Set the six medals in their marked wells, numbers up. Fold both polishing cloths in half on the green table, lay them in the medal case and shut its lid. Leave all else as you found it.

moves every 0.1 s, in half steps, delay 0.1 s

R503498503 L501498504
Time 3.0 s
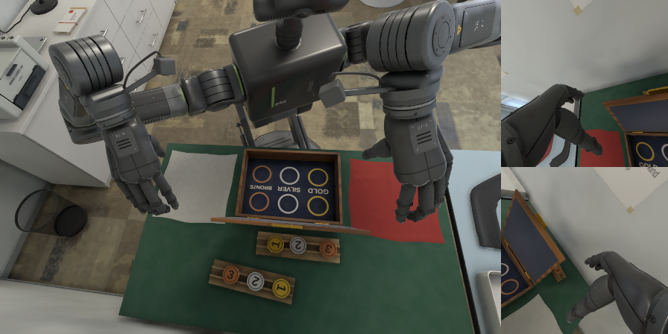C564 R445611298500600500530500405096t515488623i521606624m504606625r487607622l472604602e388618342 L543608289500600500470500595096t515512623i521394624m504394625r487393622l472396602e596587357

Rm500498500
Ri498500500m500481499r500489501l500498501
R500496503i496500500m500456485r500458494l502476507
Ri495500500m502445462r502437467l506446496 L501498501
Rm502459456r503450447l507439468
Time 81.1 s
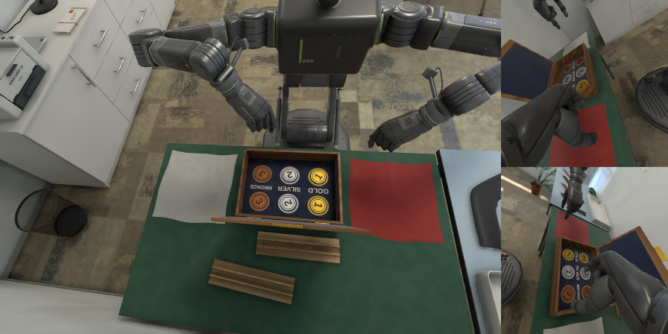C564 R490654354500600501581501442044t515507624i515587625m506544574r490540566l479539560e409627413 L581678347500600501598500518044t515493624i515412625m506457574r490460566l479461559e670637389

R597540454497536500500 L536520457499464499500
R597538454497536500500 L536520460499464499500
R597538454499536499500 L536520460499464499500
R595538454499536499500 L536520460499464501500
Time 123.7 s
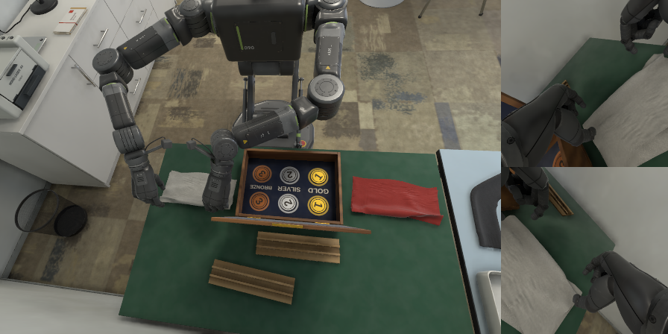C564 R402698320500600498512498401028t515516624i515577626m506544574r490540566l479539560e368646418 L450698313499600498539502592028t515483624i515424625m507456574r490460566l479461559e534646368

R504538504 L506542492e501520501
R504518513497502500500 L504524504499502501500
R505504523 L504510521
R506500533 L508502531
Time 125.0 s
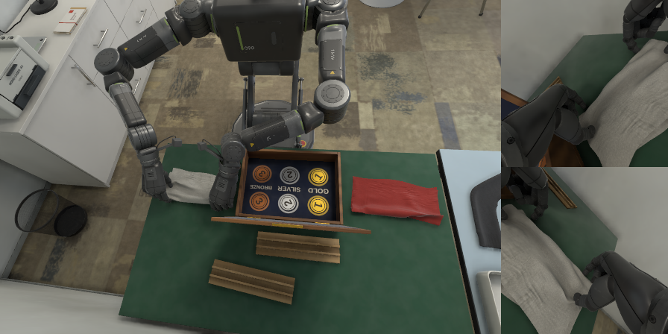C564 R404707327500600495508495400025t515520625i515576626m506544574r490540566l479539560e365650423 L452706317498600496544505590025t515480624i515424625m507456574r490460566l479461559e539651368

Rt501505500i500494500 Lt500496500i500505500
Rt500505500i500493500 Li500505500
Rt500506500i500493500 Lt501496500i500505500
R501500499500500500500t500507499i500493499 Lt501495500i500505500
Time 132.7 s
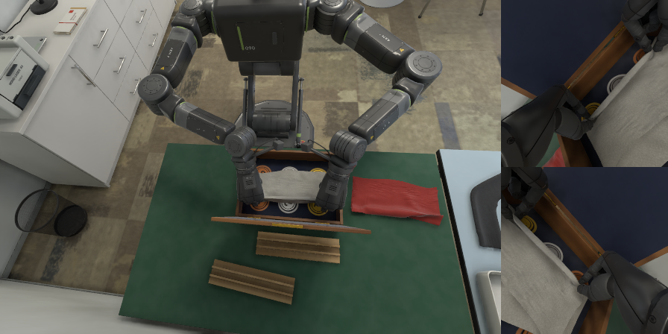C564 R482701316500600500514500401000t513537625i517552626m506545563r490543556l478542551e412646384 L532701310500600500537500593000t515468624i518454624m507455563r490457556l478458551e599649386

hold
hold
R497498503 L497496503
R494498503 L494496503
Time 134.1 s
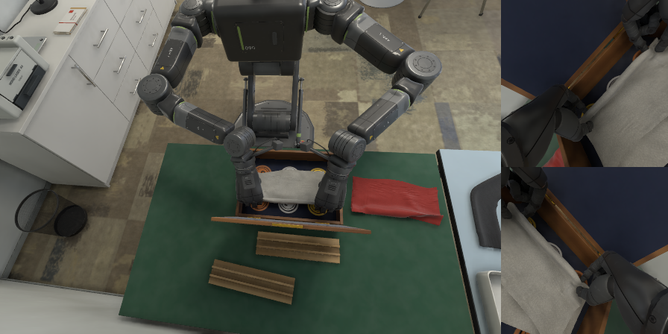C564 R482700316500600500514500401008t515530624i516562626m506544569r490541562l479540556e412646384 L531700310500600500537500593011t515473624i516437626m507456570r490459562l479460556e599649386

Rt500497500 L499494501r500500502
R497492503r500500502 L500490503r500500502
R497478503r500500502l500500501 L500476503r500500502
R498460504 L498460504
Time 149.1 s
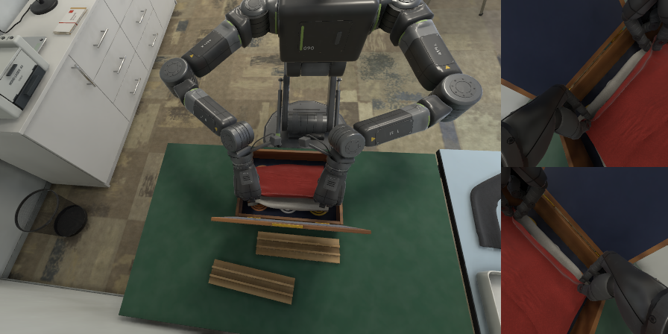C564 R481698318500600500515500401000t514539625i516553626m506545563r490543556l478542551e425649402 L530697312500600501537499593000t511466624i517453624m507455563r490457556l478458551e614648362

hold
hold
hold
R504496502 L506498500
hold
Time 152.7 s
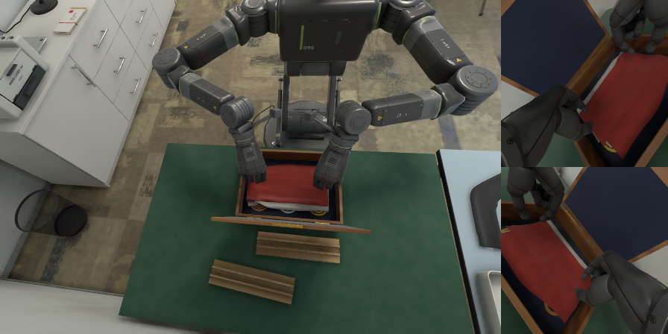C564 R485690333500600500528500404009t515530624i516564625m506544574r490541566l478539559e420645409 L531691325500600500549500587010t515471624i515437626m506456574r490460566l478461560e621645364

R503538506500496500500t500503499i500497499m500500499r500500499 L501538504t500500499i500501500m500500501r499500500l501500500
R501518501t501506499i501494499m500500497r500500497l500500498 L501518501499500501500t500497499i500503499m500501500r500500499l500500499
Rt500500501i500500501m500500501r500500501l500500501 Lt499502501i499496501m500500501r500500501l500500501
Rt500500501i500501500m500500501r500500501l500500501
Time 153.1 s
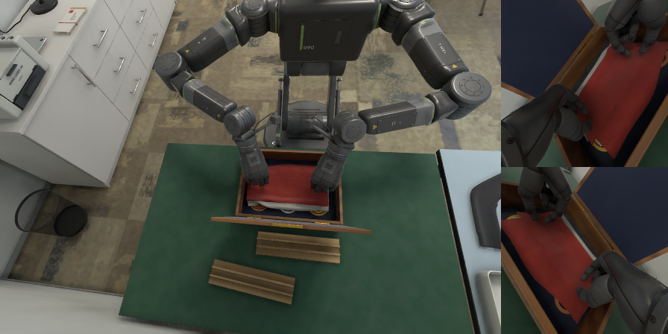C564 R486700334500600500531500405003t515534623i516560624m506543572r490541565l479539559e420650410 L531700326500600500552500585004t515468623i516441625m506456574r490460565l479461559e622650364

Rt499496501i499504501m500500502
Rm500500501
R501500501 L503502500
R500504503 L503504500
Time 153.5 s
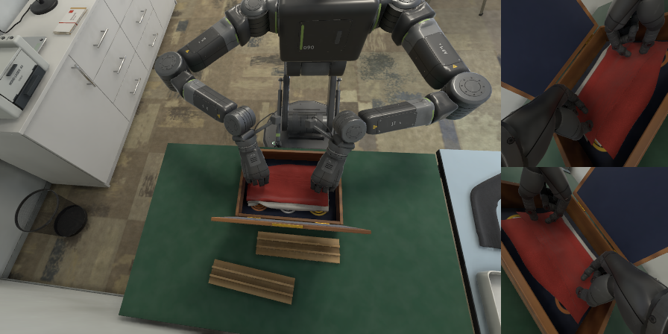C564 R486700334500600500531500405006t515532624i515562625m506543574r490541566l479539560e420650410 L531700326500600500552500585007t515469624i515438625m506456574r490460566l479461560e622650364

hold
hold
hold
R500498503 L501498507
R498498507 L500500514
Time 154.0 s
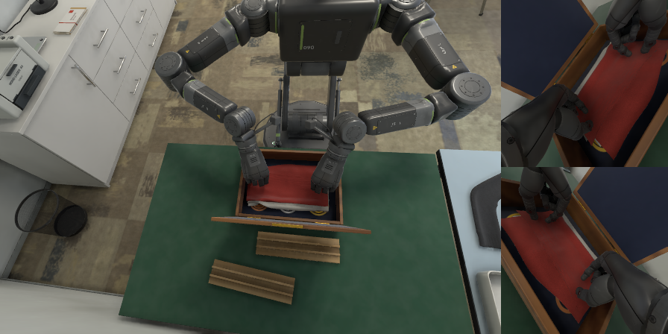C564 R486701334500600500531500405006t515531624i515562625m506543574r490541566l479539560e420650411 L531701326500600500552500585007t515469624i515438625m506456574r490460566l479461560e622651364

R498500513 L498500521
R498500513 L497500525
R498500513 L498500524
R498498513 L498500524
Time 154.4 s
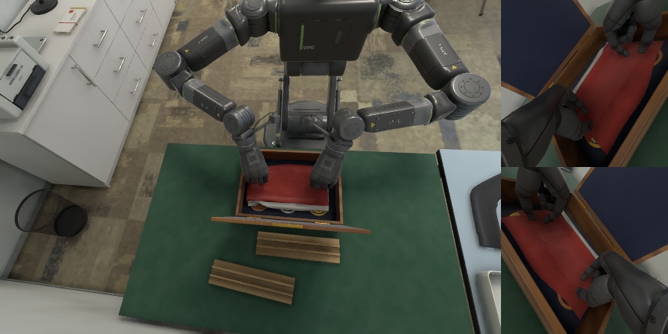C564 R485701336500600500531500405006t515531624i515562625m506543574r490541566l479539560e419650412 L530701330500600500552500585007t515469624i515438625m506456574r490460566l479461560e622651365

R497498514 L498500524
R497500514 L497500525
R498500510 L498500518
hold
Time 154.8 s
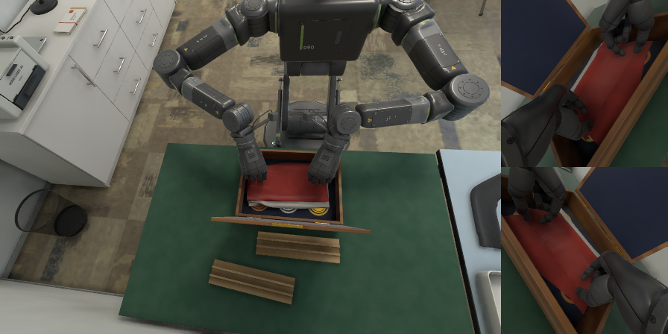C564 R484701339500600500531500405006t515531624i515562625m506543574r490541566l479539560e417650414 L530701335500600500552500585007t515469624i515438626m506456574r490460566l479461560e622652365

hold
hold
R501478501t500494500i500506500 L501480501t501506501i500493500
R501454501t500493500i500507500 L503456500t501509501i500490500
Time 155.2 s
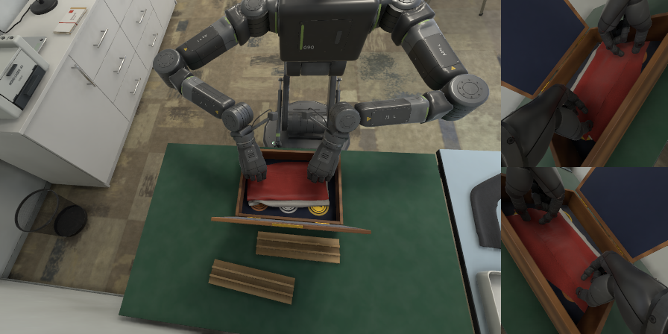C564 R484701339500600500531500405007t515531624i515562625m506543574r490541566l479539560e417650414 L530701335500600500552500585007t515469624i515438626m506456574r490460566l479461560e622652365

R500428494 L506428489t500507500i499492499
R499416484 L509414478t500503500i500497500
R498408477 L512408469i500501500e503448497
R498414477 L514414468e501450499
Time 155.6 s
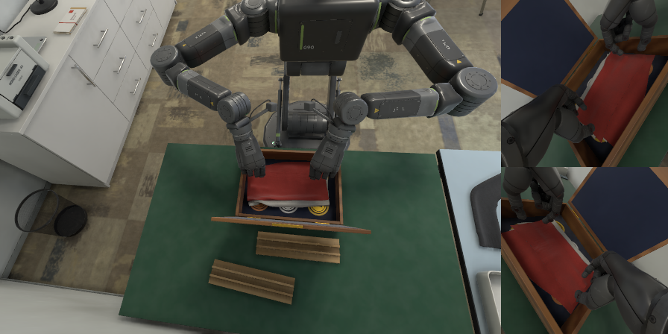C564 R484687337500600500531500405016t515525624i515569625m506543574r490541566l479539560e417646413 L530687332500600500552500585019t515476625i515429625m506456574r490460566l479461560e622646364

R499430482 L512430472
R499452487 L509454483
R500476494 L504476493
L503490497500500500500
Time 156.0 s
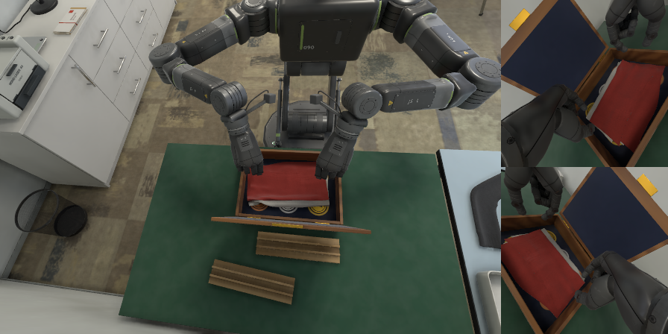C564 R483674333500600500531500405017t515524624i515569625m506543574r490541566l479539560e419640410 L532674327500600500552500585018t515476625i515431625m506456574r490460566l479461560e623638364

L501498501
hold
R498496504 L501496501t500497500i500502500
R487488510 L497478494t500495499i500503499
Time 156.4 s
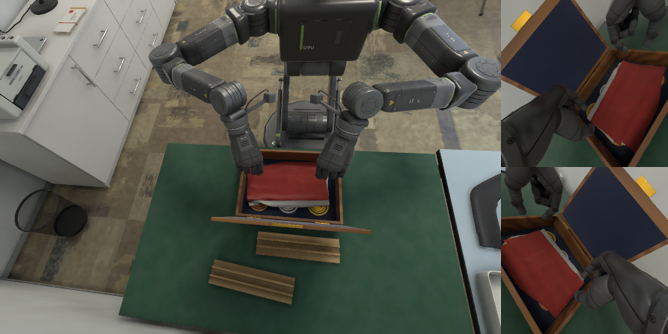C564 R483674333500600500531500405017t515524624i515569625m506543574r490541566l479539560e420640410 L532674327500600500552500585018t515476625i515431625m506456574r490460566l479461560e622637364

R471480516 L492454483t500498500i500501500
R451470527 L484426471t500496499i500502500
R435462537 L481406463t500493498i500506499m500500498r500500498l500500498
R425456541e469484563 L480396458t499500500i499500500m500500501r500500501l501500500e452444496
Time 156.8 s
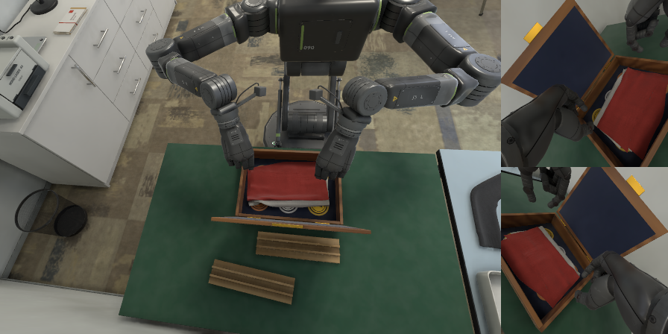C564 R475669337500600500531500405017t515524624i515569625m506543574r490541566l479539560e416639415 L530663322500600500552500585012t515472624i516433625m506456574r490460566l479461560e619634363

R424454542 L478396457t499504501m500500501r500500501l500500501e448440500
R421452542 L477394453498498504500t500505501r500500501l500500501
R425454541 L477400450500496508500i500499500
R430456539 L479410440500492517500
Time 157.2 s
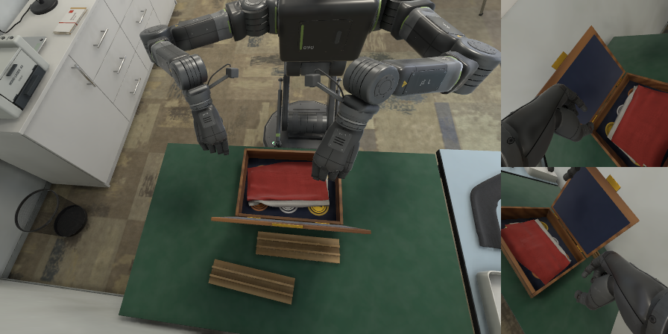C564 R459660345500600500531500405017t515524624i515569625m506543574r490541566l479539560e410636429 L525641312498600500552501586014t515473624i515432625m506456574r490460566l479461560e608622363

R434460535 L476420434501488524500
R450468528 L479442434501484530500
R467478520 L482460437501482535500
R484486510 L486474439499480537500
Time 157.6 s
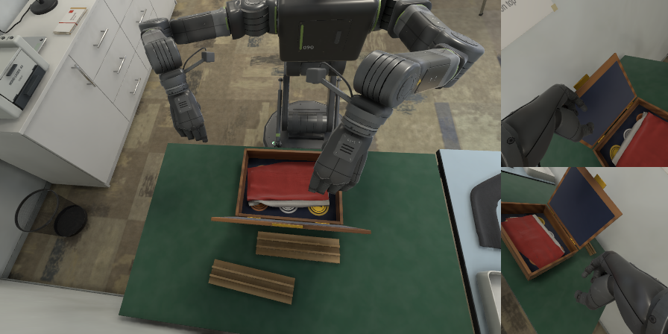C564 R446653352500600500531500405017t515524624i515569625m506543574r490541566l479539560e408636439 L519627299481598501543508590014t515474624i515432625m506456574r490460566l479461560e596616364

L486478439499480537500
L483480442499482537500
L483478444501482535500
R503498503 L483478447501482535500
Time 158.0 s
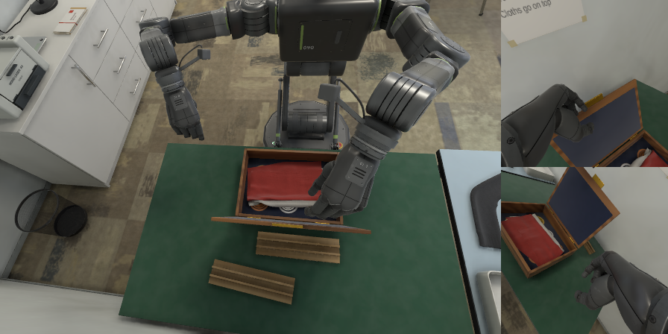C564 R445652352500600500531500405017t515524624i515569625m506543574r490541566l479539560e407636440 L514622286456590497528516595014t515474624i515432625m506456574r490460566l479461560e590618364

L484480452501482533500
L488486462501486527500
L492488474498490518500
L499492487498494510500
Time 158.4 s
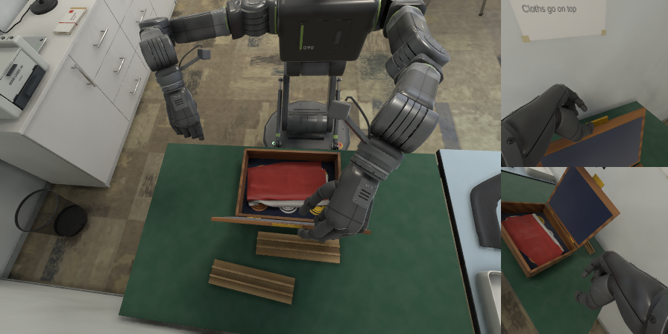C564 R445652352500600500531500405017t515524624i515569625m506543574r490541566l479539560e407636440 L510619276439579493513519597014t515474624i515432625m506456574r490460566l479461560e581617366

hold
hold
hold
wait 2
L503500506e504496499
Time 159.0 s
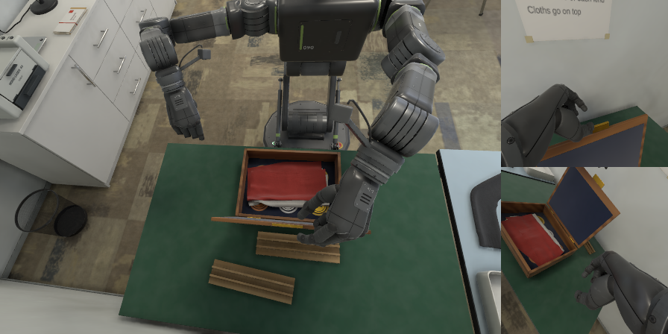C564 R445652352500600500531500405017t515524624i515569625m506543574r490541566l479539560e407636440 L509618275437577491511520597014t515474624i515432625m506456574r490460566l479461560e578617366

L504500507
hold
hold
hold
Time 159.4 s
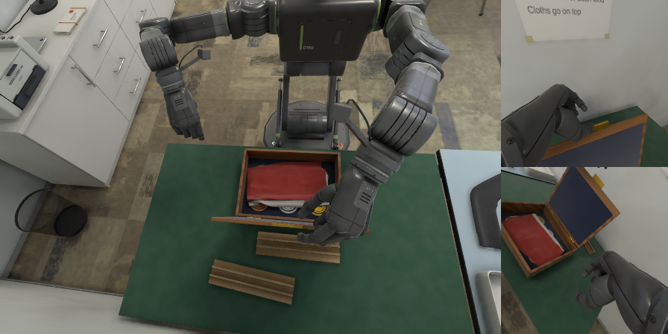C564 R445652352500600500531500405017t515524624i515569625m506543574r490541566l479539560e407636440 L509618275437577491511520597014t515474624i515432625m506456574r490460566l479461560e580616366

hold
L496512507
L490524510e514514492
L487536510e519518491
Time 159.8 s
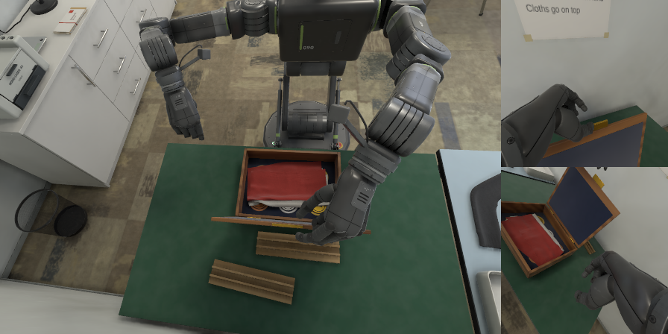C564 R445652352500600500531500405017t515524624i515569625m506543574r490541566l479539560e407636440 L508620276437577491511520597014t515474624i515432625m506456574r490460566l479461560e581617366

L484534510
L484534510499502501500
L488526508
L496514507
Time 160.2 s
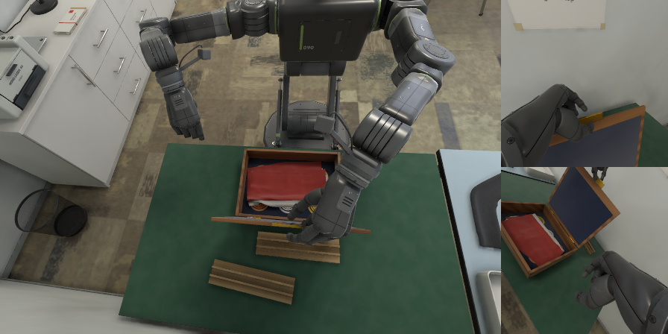C564 R445652352500600500531500405017t515524624i515569625m506543574r490541566l479539560e407636440 L505628277437577491512521597014t515474624i515432625m506456574r490460566l479461560e585621364

hold
hold
L503498503
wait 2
Lt500495500i500504500
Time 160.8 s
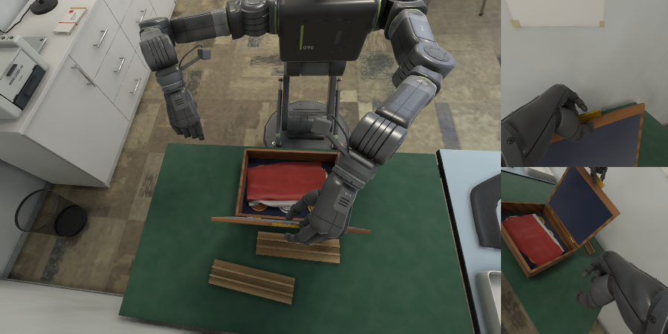C564 R445652352500600500531500405017t515524624i515569625m506543574r490541566l479539560e407636440 L504629277437577491512521597014t515474624i515432625m506456574r490460566l479461560e586623363

hold
hold
Lt500496500i500504500
Lt500496500i500504500
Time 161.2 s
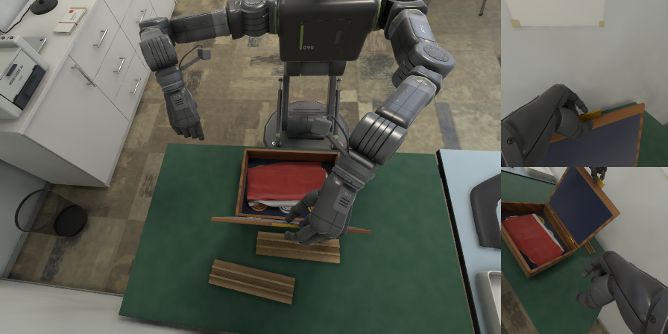C564 R445652352500600500531500405017t515524624i515569625m506543574r490541566l479539560e407636440 L504629277437577491512521597008t515469624i515436625m506456574r490460566l479461560e586623363

Li500504500
Lt500496500i501504500
Lt500501500i501504500
Li500504500
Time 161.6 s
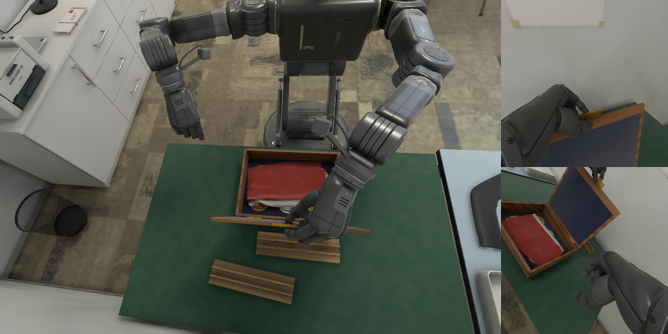C564 R445652352500600500531500405017t515524624i515569625m506543574r490541566l479539560e407636440 L504629277437577491512521597002t515466625i516441625m506456574r490460566l479461560e586623363

Li500504500
Li500504500
Li501505500
Lt500498500i501503500
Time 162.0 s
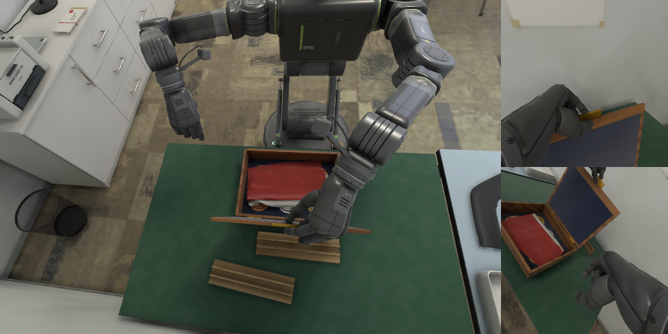C564 R445652352500600500531500405017t515524624i515569625m506543574r490541566l479539560e407636440 L504629277437577491512521597002t515468624i516445626m506456574r490460566l479461560e585623363

Lt500494499i501505498m500500499r500500499l500500499
Lt500490497i501508496m500500497r500500497l501500497
hold
L504494510499500499500t500491498i501509497m500500497r500500497l501499497
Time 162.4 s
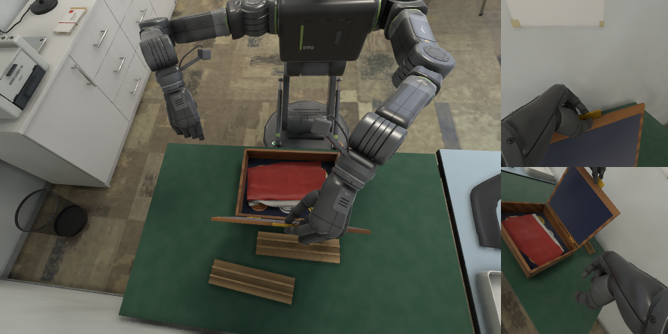C564 R445652352500600500531500405017t515524624i515569625m506543574r490541566l479539560e407636440 L504629277437577491512521597000t516464624i516447625m506456572r490460564l479461558e585623363

L507490521496498498500t499493498m500500497r500500497l501500497
L509488538493498501500t499494499m500500497r500500497l500500498
L510486554490500501500m500500497r500500497l500500498
L512488571487500501500
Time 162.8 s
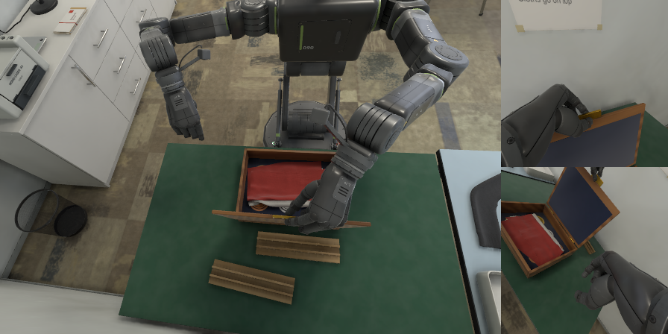C564 R445652352500600500531500405017t515524624i515569625m506543574r490541566l479539560e407636440 L504628282437577488511524596000t516463624i516447625m506456569r490460561l479460555e592622363

L513492589486500502500m500500497r500499497l500499498e586490506
L514498599483502502500
L514504602483502502500m500500497l500499498
L513512601483500502500m500500497r499499498
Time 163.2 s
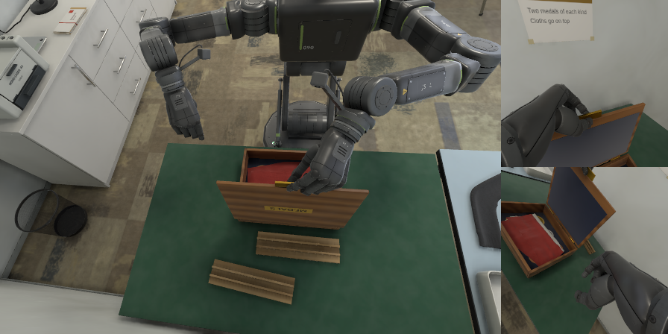C564 R445652353500600500531500405017t515524624i515569625m506543574r490541566l479539560e407636440 L507627300436574479511535593000t516464624i517448625m506456566r490459558l479459553e609621363

L513520598484500501500
L515528597484502501500e538520505
L515534594483502502500t499492497m500499499r500498499l500499499e532522505
L515542591483500502500
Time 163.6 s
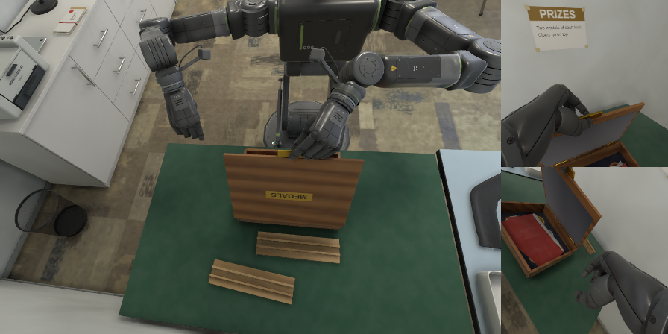C564 R445653352500600500531500405017t515524624i515569625m506543574r490541566l479539560e407636440 L509632320435570471510547588000t516464625i517449625m506456563r490459556l478459551e620624365

L513548587483500502500
L512556582484500501500
L512560577483500500500e502544496
L512566571482500501500e496548496
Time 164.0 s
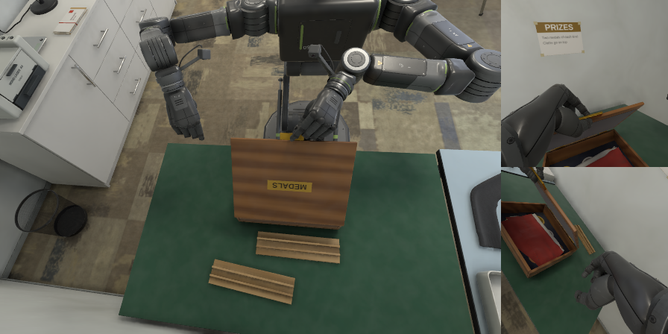C564 R445652352500600500531500405017t515524624i515569625m506543574r490541566l479539560e407636440 L511643338434565462509557581000t515465624i517449625m506455563r490457556l478458551e624633365

L511572567482500501500t501491497i501505498e490558496
L508576561483500502500e486568497
L508578555483502502500e487570501
L507582548484502501500e487574504
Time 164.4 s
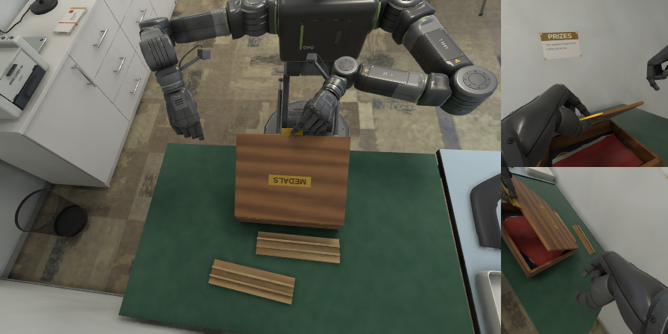C564 R445652352500600500531500405017t515524624i515569625m506543574r490541566l479539560e407636439 L513658351433558454508568573000t515465624i517449625m506455563r490457556l478458551e622645364

L506578538484500501500e488568508
L506570530486500502500e490560510
L506564524487500501500e494552511
L505556520490500501500t504491497e496544510
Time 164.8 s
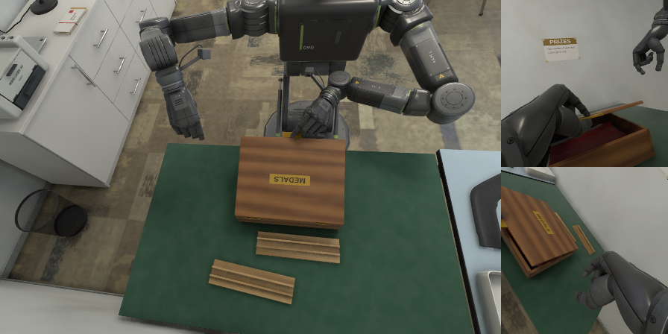C564 R445653352500600500531500405017t515524624i515569625m506543574r490541566l479539560e407636439 L514674358432552448508575565000t514465624i517448625m506455563r490457556l478458551e620659365

L505542514490500501500
L504536510
L504528507494500500500
L503522506
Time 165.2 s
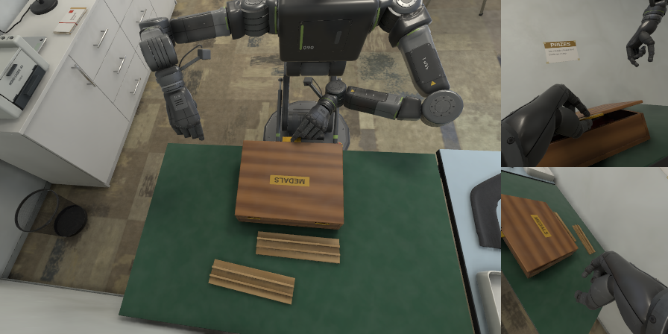C564 R445652352500600500531500405017t515524624i515569625m506543574r490541566l479539560e407636439 L514684360432548445507579561000t514466624i517447625m506455563r490457556l478458551e619667368

L503516506497500500500
L503512503
L503508503499500501500e497500500
L503506503e496498498
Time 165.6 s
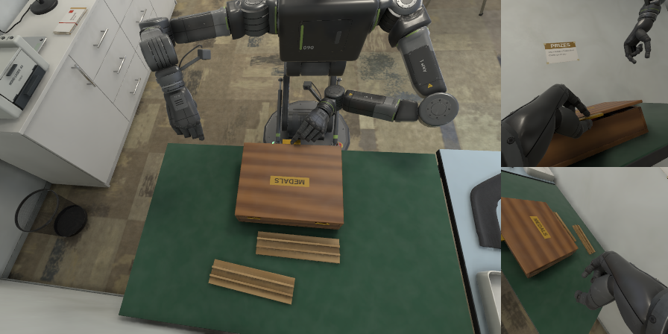C564 R445652352500600500531500405017t515524624i515569625m506543574r490541566l479539560e407636439 L514688360432547444507581559000t514466624i517447625m506455563r490457556l478458551e619671369

L501506501499500499500e499500499
L501506501
L503504503500500500500t505489497
L503504503
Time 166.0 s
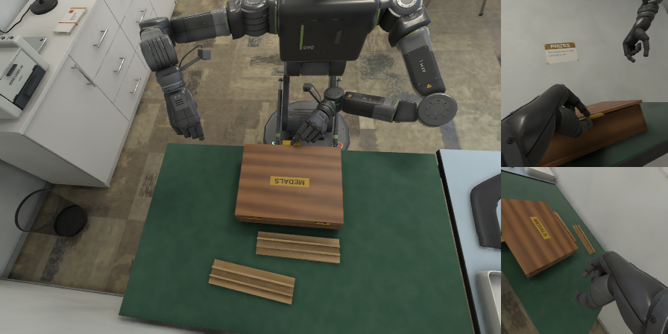C564 R445653352500600500531500405017t515524624i515569625m506543574r490541566l479539560e407636440 L514689360432546443507581558000t514466624i517447625m506455563r490457556l478458551e618671369

L501504501500500500500
hold
L501498501500500500500
hold
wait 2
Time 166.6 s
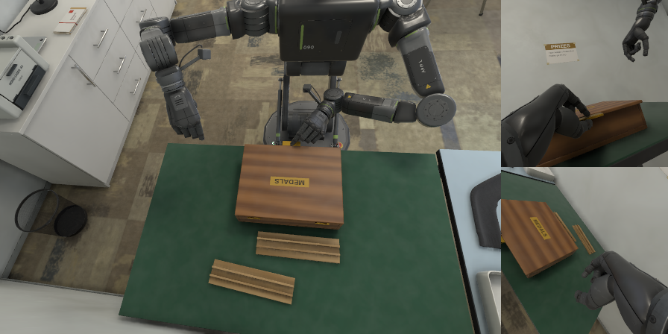C564 R445652352500600500531500405017t515524624i515569625m506543574r490541566l479539560e407636440 L514690360431546443507582557000t514466624i517447625m506455563r490457556l478458551e618672369

hold
L501498499
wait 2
L500498500t504492498i500505498
L501498501t501497499i500502499
Lt500501500i500499500
L501498504i500498500
Lt501502500i500498500
L504498507t501502500i500497500
L517496515t500505500i499493500m500500502r500501501l500501501
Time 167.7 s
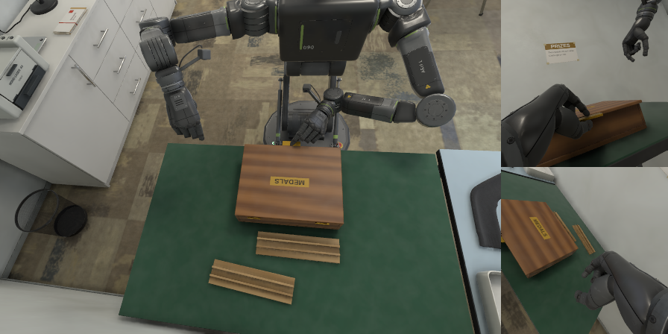C564 R445653352500600500531500405017t515524624i515569625m506543574r490541566l479539560e407636439 L514690361432546443507581558003t514468625i517445625m506455563r490457556l478458551e618672369

L532494522t501510500i499486500r500501502
L542486524t501514500i499482500m500501507r500502506l501502505e531492506
L546476522t501516500i499481500m500503506r500501504l501501503e537482504
L548458507t500512500i499486500m500501508l501501506e547466503
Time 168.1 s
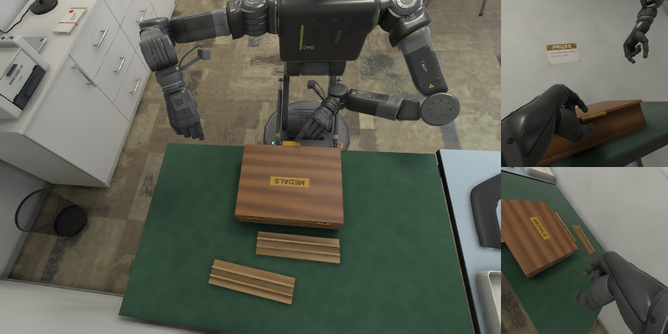C564 R445652352500600500531500405017t515524624i515569625m506543574r490541566l479539560e407636439 L519689364432546443507581558019t515478625i516432625m506455566r490459558l478459553e623672371

L551444490t500505500r500502503e558450506
L549438464r500502504l500501504e566434509
L547438447m500500502l500500502e572426515
L541444439m500500501r500500502l500500501e566432520
